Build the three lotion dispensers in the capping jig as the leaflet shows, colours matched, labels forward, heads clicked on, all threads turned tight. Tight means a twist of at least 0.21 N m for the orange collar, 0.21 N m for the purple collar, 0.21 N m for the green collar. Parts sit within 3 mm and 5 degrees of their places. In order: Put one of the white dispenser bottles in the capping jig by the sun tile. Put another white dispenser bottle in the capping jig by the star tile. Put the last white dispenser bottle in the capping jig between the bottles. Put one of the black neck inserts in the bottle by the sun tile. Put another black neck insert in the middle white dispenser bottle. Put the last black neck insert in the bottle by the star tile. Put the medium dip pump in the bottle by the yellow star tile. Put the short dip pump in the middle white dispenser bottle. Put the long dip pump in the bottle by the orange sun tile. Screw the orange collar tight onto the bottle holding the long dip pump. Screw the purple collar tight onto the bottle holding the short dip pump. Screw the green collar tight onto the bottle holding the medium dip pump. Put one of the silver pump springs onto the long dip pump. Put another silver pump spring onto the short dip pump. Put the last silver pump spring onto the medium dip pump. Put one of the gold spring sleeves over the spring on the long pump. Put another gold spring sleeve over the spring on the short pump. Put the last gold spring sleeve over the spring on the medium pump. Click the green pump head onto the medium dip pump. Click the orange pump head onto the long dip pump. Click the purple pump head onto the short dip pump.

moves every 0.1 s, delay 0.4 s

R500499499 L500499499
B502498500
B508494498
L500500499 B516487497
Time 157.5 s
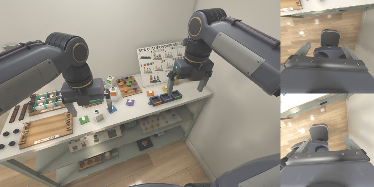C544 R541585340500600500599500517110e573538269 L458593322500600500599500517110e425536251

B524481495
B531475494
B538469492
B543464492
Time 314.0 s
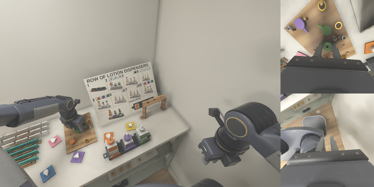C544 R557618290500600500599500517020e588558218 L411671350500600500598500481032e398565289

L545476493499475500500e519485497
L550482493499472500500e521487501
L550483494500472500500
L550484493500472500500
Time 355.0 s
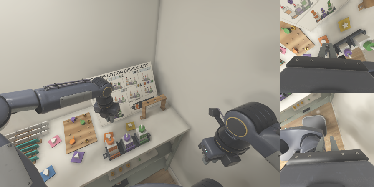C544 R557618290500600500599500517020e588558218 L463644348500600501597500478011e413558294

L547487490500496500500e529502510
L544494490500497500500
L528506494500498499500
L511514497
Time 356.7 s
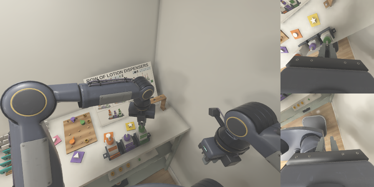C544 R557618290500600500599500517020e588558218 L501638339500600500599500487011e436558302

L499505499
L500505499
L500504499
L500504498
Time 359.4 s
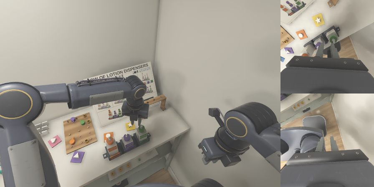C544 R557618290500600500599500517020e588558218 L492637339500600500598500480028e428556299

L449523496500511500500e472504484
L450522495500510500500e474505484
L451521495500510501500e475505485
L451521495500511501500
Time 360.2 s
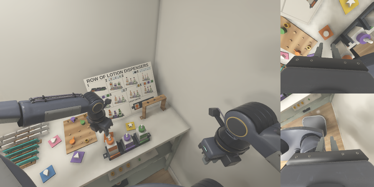C544 R557618290500600500599500517020e588558218 L451655336500600500588500452029e403558286

L481509498501504501500
L492503499
hold
L500499499500500500500
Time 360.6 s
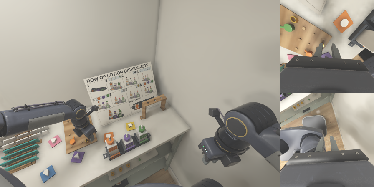C544 R557618290500600500599500517020e588558218 L431664334500600500580499440029e395562280

hold
hold
L501505500
L501511500
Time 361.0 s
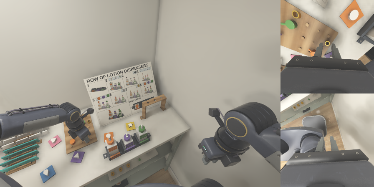C544 R557618290500600500599500517020e588558218 L426666334500600500577500437029e393562279

L501513499
L500511499
L500507499e496507503
Le497505501
hold
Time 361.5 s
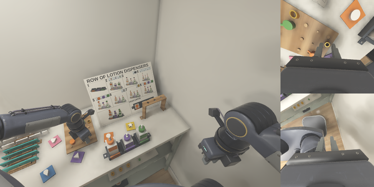C544 R557618290500600500599500517020e588558218 L426668334500600500578500437029e392564280

L500498500500500500486
hold
hold
hold
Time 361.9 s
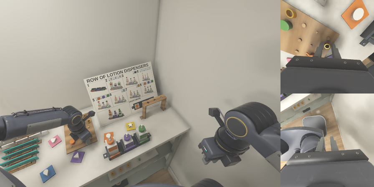C544 R557618290500600500599500517020e588558218 L426671334500600500578500437029e391566282

hold
hold
L501500499500500500496
L501498499
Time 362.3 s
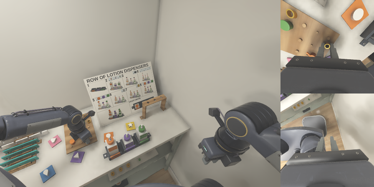C544 R557618290500600500599500517020e588558218 L426671334500600500578500437018e391566282

L501487499
L501474499
L506461497500497500500
L512452495500495500500
L521452492500492500500
L529454490500488500500
L536462487500485500500
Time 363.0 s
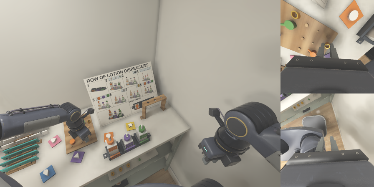C544 R557618290500600500599500517020e588558218 L427664334500600500578500437018e392563279

L540467486500484500500e516486493
L543471485500482499500
L545471485499481499500
L544474485499482500500
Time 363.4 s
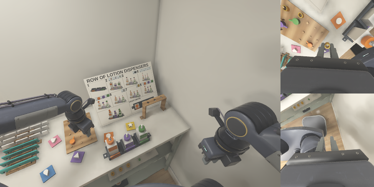C544 R557618290500600500599500517020e588558218 L436645331500600501586501449018e399553271

L542478486500483500500
L529494489500488499500
L516508494500493499500
L505511498
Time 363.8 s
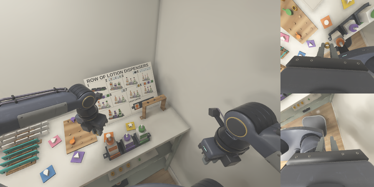C544 R557618290500600500599500517020e588558218 L452634325500600500595500469018e406547268

L501505499
hold
hold
hold
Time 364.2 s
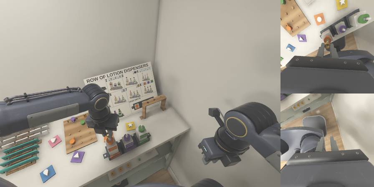C544 R557618290500600500599500517020e588558218 L464631321500600500599500487018e411545271

L500501500
L500503500
L500505499
L499505499
L499504499
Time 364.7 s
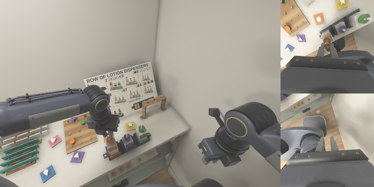C544 R557618290500600500599500517020e588558218 L465632321500600500599500487018e411546271

L499504500
L500504499
L500504499
L500504499
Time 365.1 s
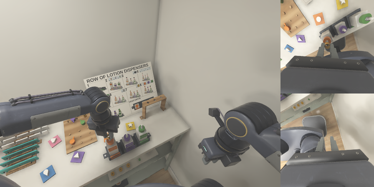C544 R557618290500600500599500517020e588558218 L465634321500600500599500487018e411546272

L500503500
L500502499
L500502499
L499503499
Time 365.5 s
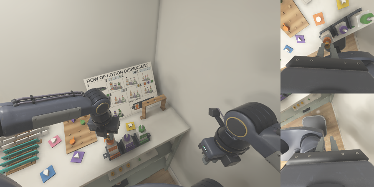C544 R557618290500600500599500517020e588558218 L465636321500600500599500487018e411546273

L499504499
L500504499
L500504499
L500503500
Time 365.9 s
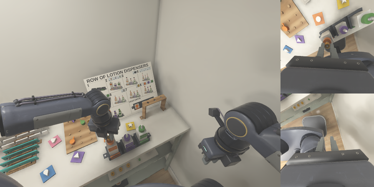C544 R557618290500600500599500517020e588558218 L465637321500600500599500487018e411547274

L500503500
L500502499
hold
hold
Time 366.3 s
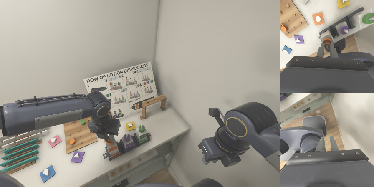C544 R557618290500600500599500517020e588558218 L465639321500600500599500487018e411547274

hold
L499499500500499500511
hold
L500500499500500500500
L500500499
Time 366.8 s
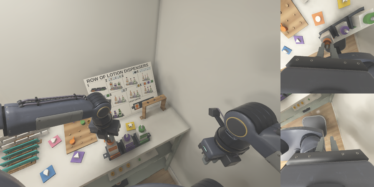C544 R557618290500600500599500517020e588558218 L465640321500600500599500487018e411547275

hold
hold
L500493500
L499480500
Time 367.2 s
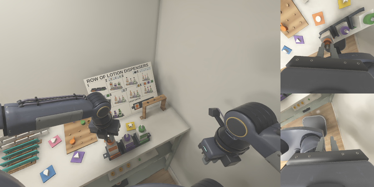C544 R557618290500600500599500517020e588558218 L465640321500600500599500487022e411547275

L492476507501504500500e495497488
L480484518503510500500e490502492
L470500528505514499500
L467516532506516498500
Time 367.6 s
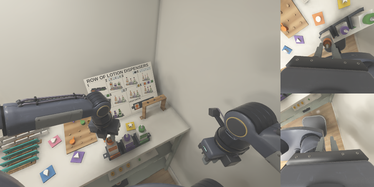C544 R557618290500600500599500517020e588558218 L465638321500600500599500487029e411547275

L466526533505516498500
L465529534505517498500
L465529534506517498500
L466529533506517498500
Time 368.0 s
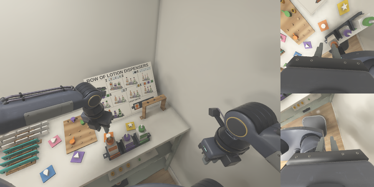C544 R557618290500600500599500517020e588558218 L456634329501600505596500473029e408547271

L467529532506516497500e476529515
L466529533505517497500e474534515
L467528532505516497500e475536515
L468528532505516497500
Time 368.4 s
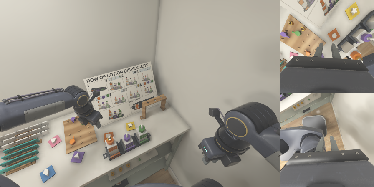C544 R557618290500600500599500517020e588558218 L444644342506599510588499453029e400555276

L472524527504514497500
L478518520503511497500
L487510513502507498500
L495504505
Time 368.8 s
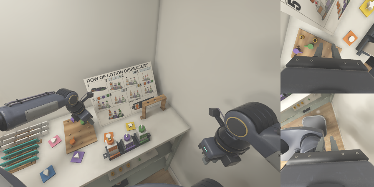C544 R557618290500600500599500517020e588558218 L428658357515598515573500432029e390568283

hold
hold
hold
hold
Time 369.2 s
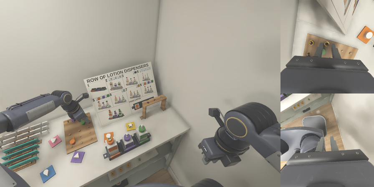C544 R557618290500600500599500517020e588558218 L420665365521597516563499422029e384580287

hold
L502498499
hold
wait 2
L501506499
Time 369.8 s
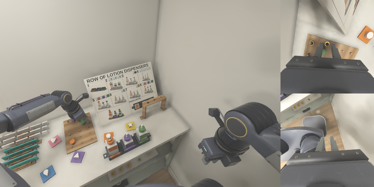C544 R557618290500600500599500517020e588558218 L420665365520597516563500422029e384580287

L500512499
L500515499
L500513499
L500508499
hold
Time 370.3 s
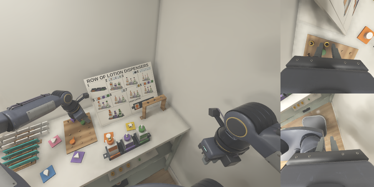C544 R557618290500600500599500517020e588558218 L421666365520597516563500422029e384580287

hold
L501499499500501500486
hold
hold
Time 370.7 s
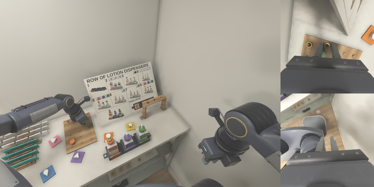C544 R557618290500600500599500517020e588558218 L421671365520597516563500422029e384583288

hold
hold
hold
hold
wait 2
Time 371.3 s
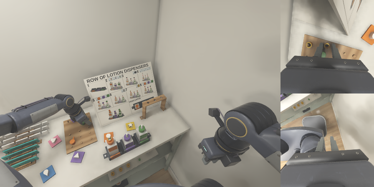C544 R557618290500600500599500517020e588558218 L421671365520597516562500422029e384583289

hold
L501487499501499500496
L504474497501498500500
L514464491500495501500
L526464486500491500500
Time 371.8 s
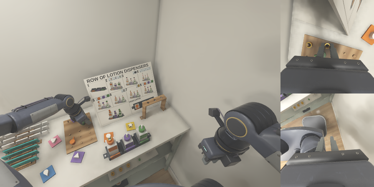C544 R557618290500600500599500517020e588558218 L421671365520597516562500422018e384583289

L537468481500488500500e516469488
L542476476500486500500e518471490
L545481474499485500500
L544482475500484500500
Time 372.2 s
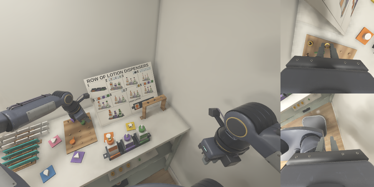C544 R557618290500600500599500517020e588558218 L423663364520597517565500424018e386577286

L546482475500484499500
L545482475500484499500
L545482474500484499500
L545482474500484500500
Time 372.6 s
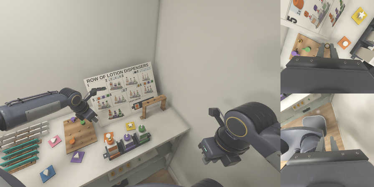C544 R557618290500600500599500517020e588558218 L439652355516597520578501438018e393564282

L546482474499484500500
L544483475499484500500e524489503
L542487476500485499500
L540493477500486499500
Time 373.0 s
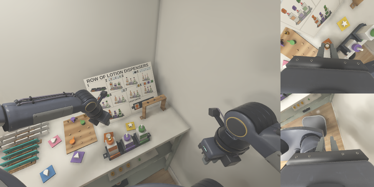C544 R557618290500600500599500517020e588558218 L457645345511596524590500457018e404553279

L527506484500490500500
L513515493500495500500
L503513498
hold
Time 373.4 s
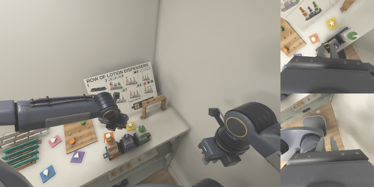C544 R557618290500600500599500517020e588558218 L476638335505597526598500478018e415548279

hold
hold
hold
hold
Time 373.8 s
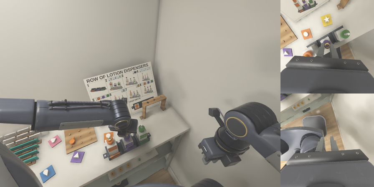C544 R557618290500600500599500517020e588558218 L484642331503597526599500488018e421547283

L499500500
hold
hold
L499500499
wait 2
L499500499
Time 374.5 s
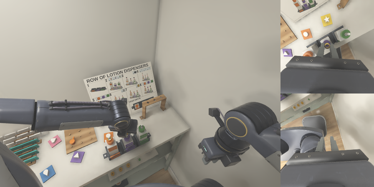C544 R557618290500600500599500517020e588558218 L483642331503597526599500487018e421547284

L499502498
L498504498
L499505498
L499504499
L500504500
L500504500
L500504499
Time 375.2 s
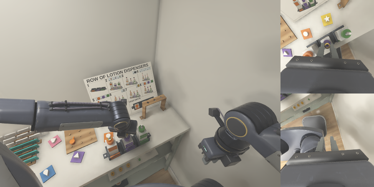C544 R557618290500600500599500517020e588558218 L483643330503597526599500487018e421547284

L500503499
L499503499
L499503499
L499503499
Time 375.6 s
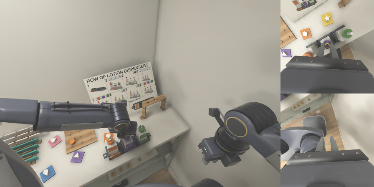C544 R557618290500600500599500517020e588558218 L483645330503597526599500487018e422548285

L500503499
L500503499
L500503499
L499503499
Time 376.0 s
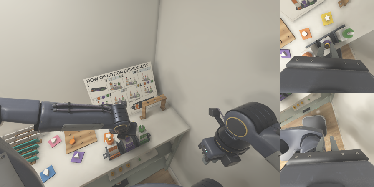C544 R557618290500600500599500517020e588558218 L483647330503597526599500487018e422548285

L499504500
L499504500
hold
L500501499
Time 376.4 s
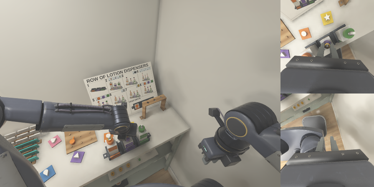C544 R557618290500600500599500517020e588558218 L483648330503597526599500487018e422549286

L500500499
hold
hold
L499499499500500500511
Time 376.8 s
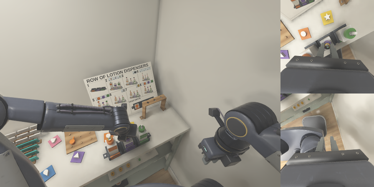C544 R557618290500600500599500517020e588558218 L483650330503597526599500487018e423549287

hold
hold
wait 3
L500493500
L499482500
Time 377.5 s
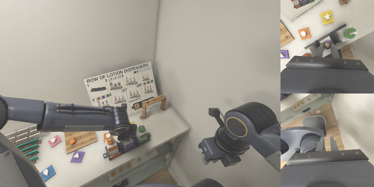C544 R557618290500600500599500517020e588558218 L483650330503597526599500487029e423549287

L493471503500501500500
L484463509500503500500
L473469517500505500500e478498480
L463484523500507500500e475504487
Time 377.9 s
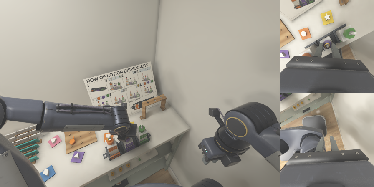C544 R557618290500600500599500517020e588558218 L483648330503597526599500487029e422549287

L457500526500508500500
L455507528500509500500
L456510528500509500500
L456511527500509500500
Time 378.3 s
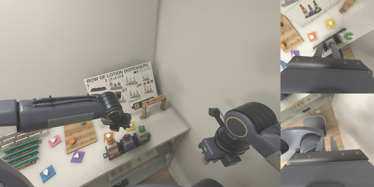C544 R557618290500600500599500517020e588558218 L475636335504597526598500482029e416546279

L457511527500508500500
L457510527500508500500
L456510527501508501500
L455511527501509501500
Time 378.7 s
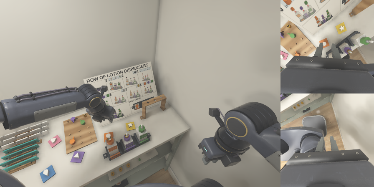C544 R557618290500600500599500517020e588558218 L457639347508597524595500470029e407550277

L457511526500509500500e480524511
L456510527500508500500e480527512
L457512527501508500500
L458516526501508501500
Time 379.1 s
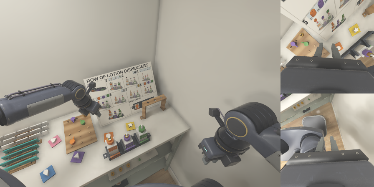C544 R557618290500600500599500517020e588558218 L441642357511597523592500460029e399557280

L464524522500507501500
L472534517500505501500
L483537511501504500500
L493530504
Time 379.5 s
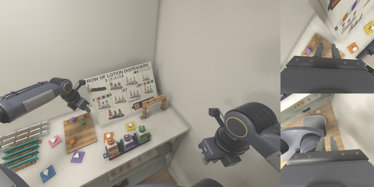C544 R557618290500600500599500517020e588558218 L421648370514597522586499448029e392568284

L498519500
L501507499
hold
hold
